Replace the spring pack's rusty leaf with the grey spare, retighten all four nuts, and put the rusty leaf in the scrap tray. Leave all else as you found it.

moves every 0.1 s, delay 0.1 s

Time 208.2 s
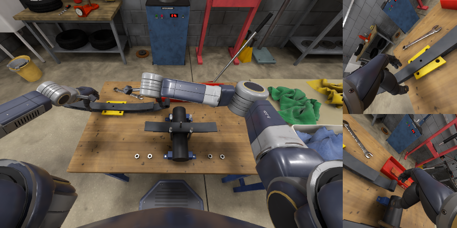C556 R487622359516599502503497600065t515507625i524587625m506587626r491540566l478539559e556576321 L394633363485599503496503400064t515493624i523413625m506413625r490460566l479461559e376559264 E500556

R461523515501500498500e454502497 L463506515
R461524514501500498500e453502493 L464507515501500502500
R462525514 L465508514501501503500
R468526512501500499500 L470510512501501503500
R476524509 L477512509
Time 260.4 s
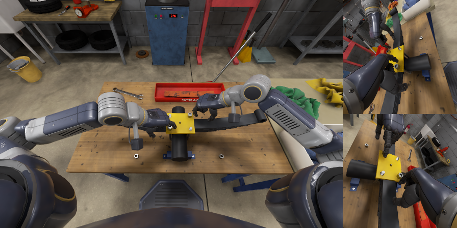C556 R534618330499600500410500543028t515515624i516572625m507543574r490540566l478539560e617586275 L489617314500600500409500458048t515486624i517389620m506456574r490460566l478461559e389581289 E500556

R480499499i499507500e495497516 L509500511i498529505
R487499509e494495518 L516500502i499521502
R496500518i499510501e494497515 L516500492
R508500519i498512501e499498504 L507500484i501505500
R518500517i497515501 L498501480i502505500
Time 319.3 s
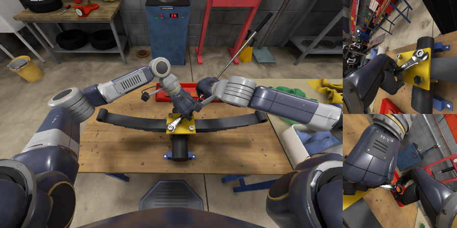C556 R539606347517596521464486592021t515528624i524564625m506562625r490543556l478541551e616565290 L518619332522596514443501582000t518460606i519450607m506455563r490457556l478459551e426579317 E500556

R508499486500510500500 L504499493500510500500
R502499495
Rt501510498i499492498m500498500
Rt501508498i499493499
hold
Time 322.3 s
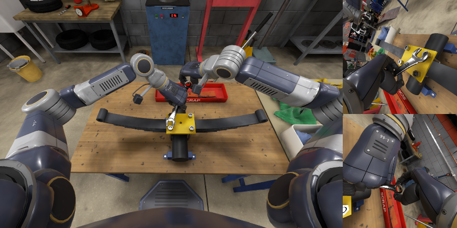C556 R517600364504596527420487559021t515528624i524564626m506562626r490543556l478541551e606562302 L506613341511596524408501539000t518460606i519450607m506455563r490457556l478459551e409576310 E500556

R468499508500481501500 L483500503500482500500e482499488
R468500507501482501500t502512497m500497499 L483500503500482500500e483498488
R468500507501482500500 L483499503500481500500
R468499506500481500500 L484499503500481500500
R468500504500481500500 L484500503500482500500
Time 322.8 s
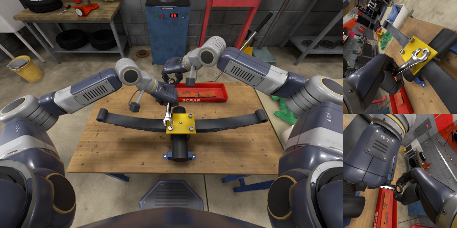C556 R498600369494596526405486527021t515528624i523564625m506562625r490543556l478541551e593565312 L497613344503597526400502504000t518460606i519450607m506455563r490457556l478459551e400575303 E500556

R471500503501483500500 L486500503500484500500
R474500502501485500500e474504512 L488499503501485500500
R477500501501487501500e475502511 L489499502501487500500
R481499500501489501500 L491499501500489500500
R489499499500494500500 L495499500500493500500
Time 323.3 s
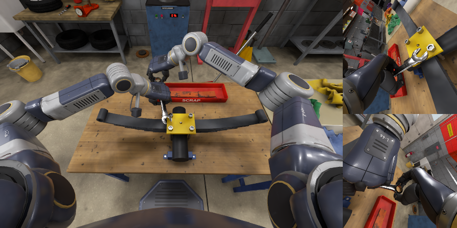C556 R484600371486596524401486499021t515528624i523564625m506562625r490543556l478541551e580567319 L490613346496596526403502477000t518460606i519450607m506455563r490457556l478459551e396575298 E500556

R497499499500498500500 L498499499500497501500
hold
Rt501508498i499493498m500498499
hold
hold
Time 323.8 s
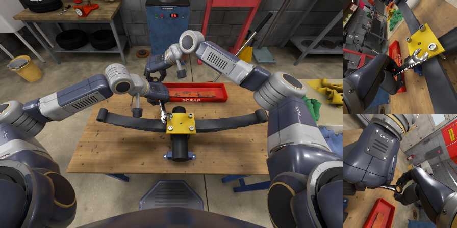C556 R483600371486596524401486497021t515527624i523564625m506562625r490543556l478541551e579567319 L489613346494596526403501474000t518460606i519450607m506455563r490457556l478459551e396574298 E500556

Rm500499500
hold
hold
L502499498
R501499499
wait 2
R500506497499499500500 L500505497e499500499
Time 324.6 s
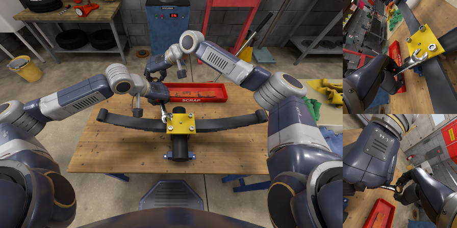C556 R483600371486596524401486497021t515527624i523564625m506563625r490543556l478541551e579567319 L489613346494596526403501474000t518460606i519450607m506455563r490457556l478459551e396574298 E500556

R499512496 L499511496499499501500
R500512494 L500511494
R502509493500500501500 L502508493
R503505492 L503504492
R504501493 L504501493
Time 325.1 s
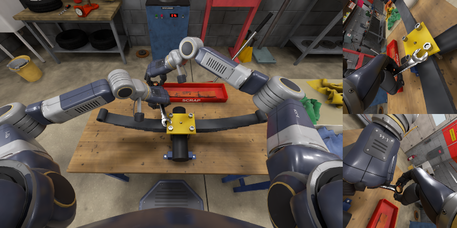C556 R483605368485596522401485497021t515527624i523564625m506563625r490543556l478541551e580571318 L489618343493597525404500473000t518460606i519450607m506455563r490457556l478459551e396576297 E500556

R504500496 L504500496
R505500499 L505500499500501500500
R510500501500504500500 L507499501500504500500
R515499502500507500500 L509498501500507499500
R517499501500508500500e515496494 L509499500500509499500
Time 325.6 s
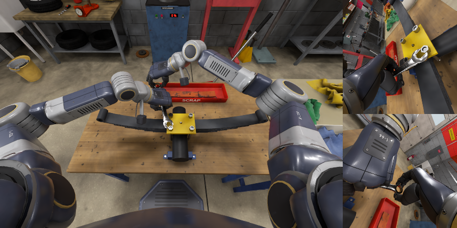C556 R487606368486596523401485501021t515527624i523564625m506563625r490543556l478541551e584572316 L492618343494597525403500477000t518460606i519450607m506455563r490457556l478459551e398576299 E500556

R517500500500509500500 L509499499500509500500
R517500499500509500500 L509499499500509500500
R516499498500509500500t502510498m501497499 L508499498500509500500
R510499497500506500500t502509498m501498499 L505499497500506500500e503497504
R504499497500503500500 L501500497500503500500
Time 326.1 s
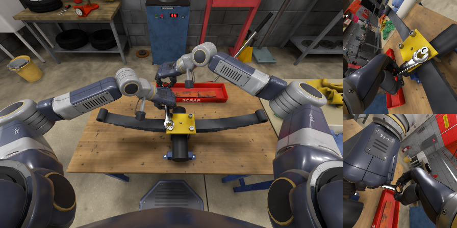C556 R495606368489596525403485517021t515527624i523564625m506563625r490543556l478541551e592570312 L497618343499597525400500494000t518460606i519450607m506455563r490457556l478459551e400576302 E500556

R502500496 L500500496
R501501494 L500500494
hold
hold
L500499498
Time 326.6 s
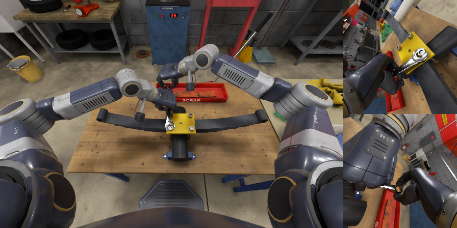C556 R496606367490596525403485519021t516527624i523564625m507563625r490543556l478541551e593570312 L497619341499597525400500496000t518460606i519450607m506455563r490457556l478459551e399576302 E500556

hold
R500499498
R501499496 L501500496
R504500494500501500500 L503500494500502500500
R513500495500507500500 L507500496500507500500
R519500498500512500500e515494491 L509499499500512500500
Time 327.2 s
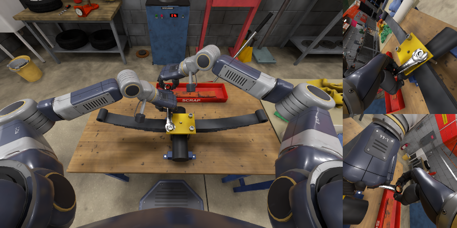C556 R498606366490596525403485521021t515527624i523564625m507563625r490543556l478541551e594570311 L498619340500597525400500498000t518460606i519450607m506455563r490457556l478459551e400576302 E500556

R514500498500509500500e510494494 L507499499500509500500
hold
R500499498
hold
Rt502510498
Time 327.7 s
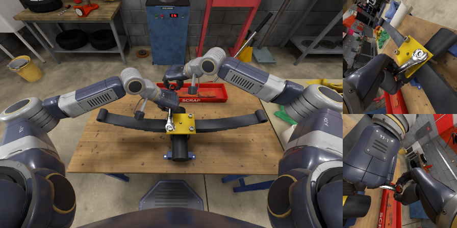C556 R503607366493596526406485531021t515527624i523564625m507563625r490543556l478541551e599569308 L500619340502597525400500508000t518460606i519450607m506455563r490457556l478459551e402577303 E500556

Rt502511497i499492497m500497499
R506499498500503500500t502512497 L503499498501503500500
R514499497500509500500 L507499498501509500500
R516499496500509500500i499491498m499496499 L507499498500509500500
R509499497500505500500t502510498i499492498m500497499 L504499499500505500500
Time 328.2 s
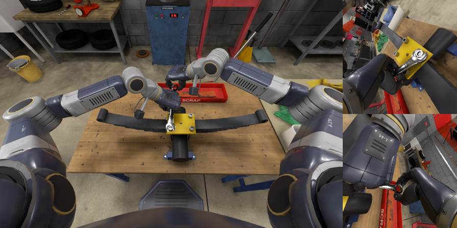C556 R507606365496596527409485539021t515528624i524564625m507563625r490543556l478541551e602568305 L502619340505597525402500517000t518460606i519450607m506455563r490457556l478459551e404577305 E500556

R502500498
Rt502508499i499493498m500498500
Rt502508498
Rt502510498i498492498m500497499
R502499498t502508498i498493498 L501499498
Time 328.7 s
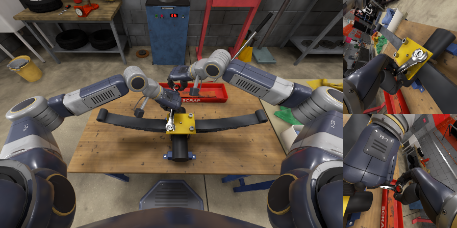C556 R508607365496596527410485541021t515528624i524564626m506563626r490543556l478541551e602568305 L503619340505597525402500519000t518460606i519450607m506455563r490457556l478459551e404577305 E500556

R509499496500505500500t502509498i498492498 L504499498500505500500
R516499495500510500500t502508498i499493498m500498499e510495492 L507499498500510500500
R512500496500508500500t503509498i499492498m500497499 L506499498500508500500
R505499497t503510498m500496499
Rt502508498m500497499
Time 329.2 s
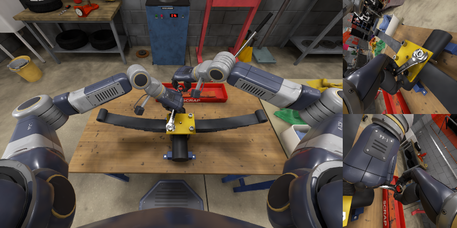C556 R513607364499596527414485550021t516528624i524564626m507563626r490543556l478541551e605567303 L505620340508597525404500529000t518460606i519450607m506455563r490457556l478459551e406578307 E500556

Rt502510498
Rt502511497i499491497m500496498
hold
hold
L499499499
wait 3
R508499496500506500500 L504499497500506500500
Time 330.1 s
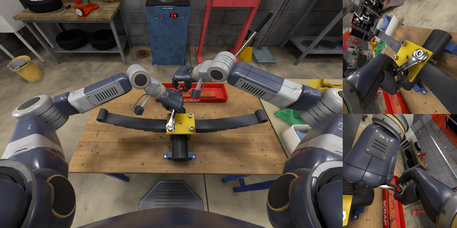C556 R513607364499596527414485549021t515528624i524564625m507563625r490543556l478541551e605567303 L505619340508597525404500529000t518460606i519450607m506455563r490457556l478459551e407578307 E500556

R516499493500511500500 L507499496500511500500
R513500494500508500500 L506500497500508500500
Rt503508498i498493498m500498500 Le502497503
hold
Rt503510498i499492498m500497499
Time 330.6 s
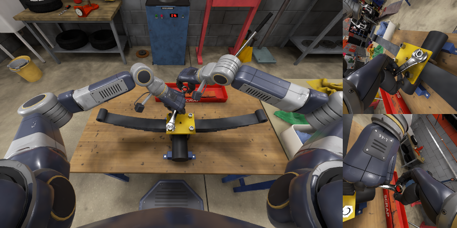C556 R517606363502596527420485558021t516528624i524564625m507563626r490543556l478541551e608567300 L507619339510597523408500539000t518460606i519450607m506455563r490457556l478459551e409577309 E500556

R501498498500501500500t503512497i499491497m500496498 L500499498500501500500
R509499494500506500500t502508498i499493498m500498499 L504499497500506500500
R515499492501510500500t502509498i498492498m500497499 L507499496500510500500
R511499493500507500500t502508498i499493498m500498499e504499495 L505499497500507500500
Re500496500
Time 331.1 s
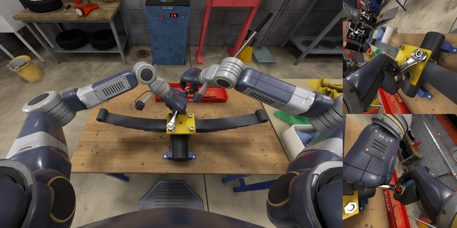C556 R522606361504596527426485566021t516528624i524564626m507563625r490543556l478541551e610567297 L509619338512597522412500548000t518460606i519450607m506455563r490457556l478459551e412577311 E500556

hold
hold
hold
R508499494500506500500 L504499497500506500500
R515499490501511500500 L507499495500511500500
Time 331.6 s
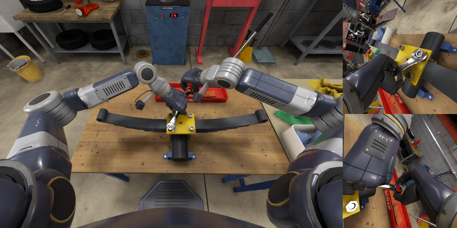C556 R522606361505596526427485567021t516528624i524564626m507563625r490543556l478541551e610567297 L509619338513597522413500549000t518460606i519450607m506455563r490457556l478459551e412578311 E500556

R511499492501508500500t503509498i498492498m500497499 L505499496500508500500
R504500496t502508498i498493498
hold
Rm500497500 Lt501496498i501504498m500499499l500499499
Lt501494497i501506497
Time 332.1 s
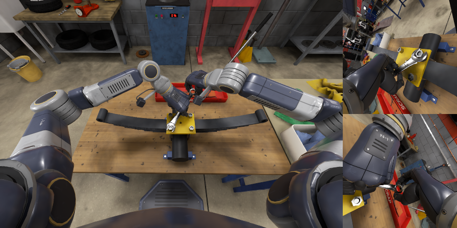C556 R526606358507596526434485574021t516528624i524564626m507563625r490543556l478541551e612568295 L511619337515597521418500557000t518460606i519450607m506455563r490457556l478459551e415578312 E500556

hold
R504499495500503500500 L502499497501503500500
R511499490500509500500 L505499495501509500500m500501501l500501500
R512499490500510500500 L506499495500509500500
R506499494
L500499498500501500500t501496498i501504498m500499499r500499499l500499500
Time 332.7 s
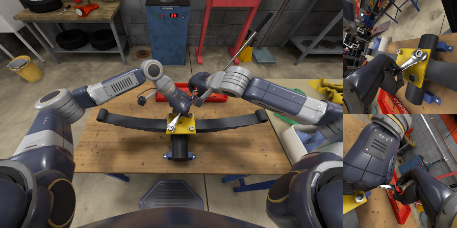C556 R530606356510596525442485580021t516528624i523564626m507563626r490543556l478541551e614569292 L513619336517597520424500565000t518460606i519450608m506455563r490457555l478458550e418578314 E500556

Lt501494497i501505497r500499500l501500500
Lm500499500
Lm500500501r500500501
hold
R499499498
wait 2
R506500492500506500500 L503499497500506500500
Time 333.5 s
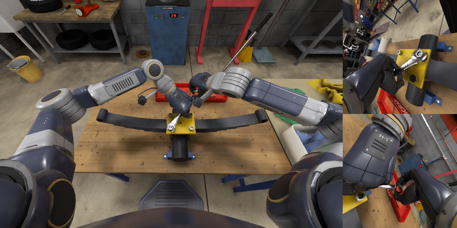C556 R530606355510596525442485580021t516528624i523564626m507563626r490543556l478541551e614569292 L513619336517597520424500565000t518460606i519450608m506454563r490457556l478458550e418578314 E500556

R512499486500511500500e505500494 L506499494500511500500
R509499489500508500500t503509498i499492498m500497498 L505499495500508500500
R503499495t503510498i499491498m500496498 L501499497
Rt503511497i499491497
Rt503510498
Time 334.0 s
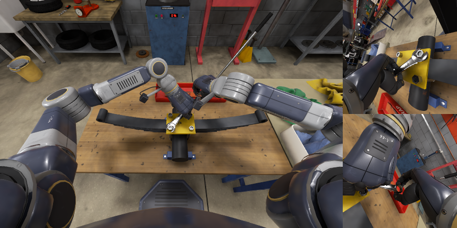C556 R534606352513596524451485586021t516528624i524564626m507563625r490543556l478541551e614569291 L515619335519597518431500573000t518460606i519450608m506454563r490457556l478458550e421578315 E500556

R500500497500501500500t503511497 L500499498500501500500
R506500491500506500500 L503499496500506500500
R511499486499510500500 L505499494500510500500e510496505
R508499489500507500500 L503499495500507500500
R502499494t503509498i498491498 L501499497
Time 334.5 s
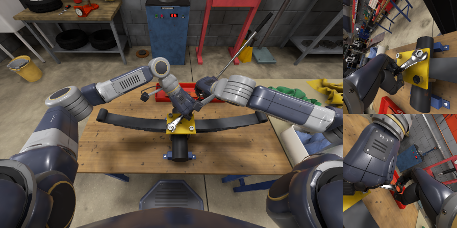C556 R537606349515596523459485590021t516528624i524564625m507563625r490543556l478541551e615570289 L516619333520597516439500579000t518460606i519450608m506454563r490457556l478458550e424577317 E500556

Rt502507499i498492498m500497499
Lt501496498i501504498m500500499r500500499l500499500
R500500497500501500500t502510498i499491498m500496499 L499499498500501499500t501494497i501505497
R505499491500506500500t503511497i499491497 L502499495500506500500m500501500
R509499485500510500500 L504499493500510500500
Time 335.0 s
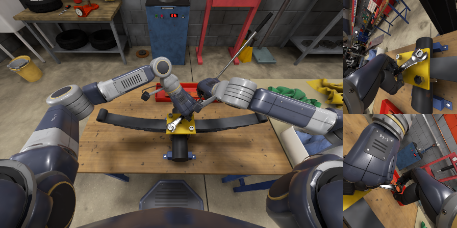C556 R538607348515596523461485591021t516528625i524564626m507563626r490543556l478541551e616570289 L517619333521597515441500581000t518460606i519450608m506454562r490457555l478458550e425577317 E500556

R506499488500508500500i498490497 L503499495500507500500m500500501l500501500
R502500494m499495498 L501499497500503500500
hold
hold
R497499502500498500500 L498499500500497500500
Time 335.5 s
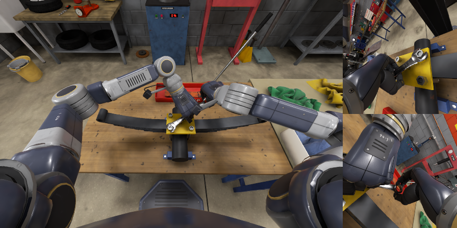C556 R540607344517596521470485594021t516528624i524564626m506563626r490543556l478541551e616571289 L518619331522597513448500586000t518460606i519450608m506455563r490457555l478458550e427577318 E500556

R495499504500496500500 L497499501500496500500
hold
R498499500500499500500 L499499500500499500500
R500499501t502510498i499492498m501497499 L500499501
R501498502t502508498i499493498m501498499 L501498502
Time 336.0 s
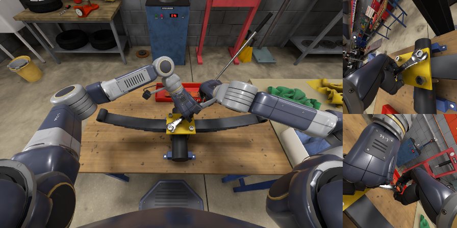C556 R539607346516596521466485593021t516528624i524564626m506562625r490543556l478541551e616571289 L518619332521597514445500583000t518460606i519450608m506455563r490457555l478458550e427577318 E500556

R503498503e500495500 L502498502
R504498503 L503498503
R505497504 L504496505
R505495506 L505495506
R505492507 L506492506t500498499i500502499m500500499
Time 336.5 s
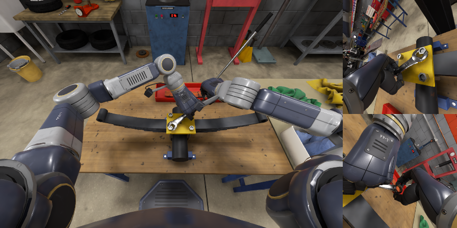C556 R541606348516596521466485593021t516527624i524564626m507563625r490543556l478541551e617569288 L519618334521597514445500583000t518460606i519450608m506455563r490457555l478458550e429576319 E500556

R505489506 L505489506t500499499i500501499m500501502r500501502l501500502e509490505
R503486504 L503486504t501497498i501503498m500501504r500502504l501501503e505489504
R500485502500499500500 L500484501500499500500t501494497i501505497m500501503r500501503
R492490504500495500500 L495489500500495500500i501506496m500499500r499500500l501500500
R484497508500490500500 L490496501500490499500t501494497m500499498
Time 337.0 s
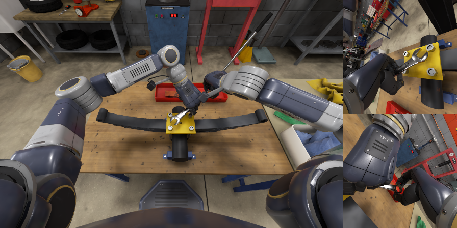C556 R543600351516596521465485593021t516527624i524564626m507563625r490543556l478541551e617565288 L522613337521597514444500583000t518460606i519449608m506456566r490458558l478459553e432572320 E500556

R479500511500487500500 L486500501500487499500r500499498
R477500511501486500500e492498511 L485500501500486500500m500500498l500499499
R474499512501484500500 L484500501500484500500
R472499512500482500500t502510498i499492498 L483499501500482500500r500500499e474500489
R470500512500481500500t502512497m499497499 L482499501500481500500e475498489
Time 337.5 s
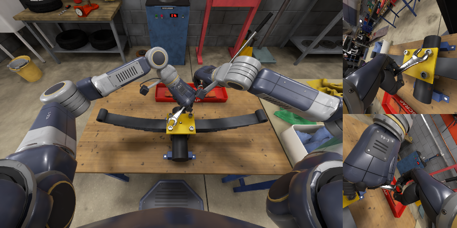C556 R531599358510596525441486579021t516527624i524563626m507563625r490543556l478541551e612565295 L514612339517597519423501564000t517460606i519449608m507455563r490457557l478458551e418574315 E500556

R469500512501482500500 L482500502500481500500e476499488
R468500510501482500500 L482500502500482500500
R468499509500481501500i498491497m500497499 L483499502500482500500
R468499509500481501500 L483499502501482500500
R468500508501482500500 L483500502501482500500
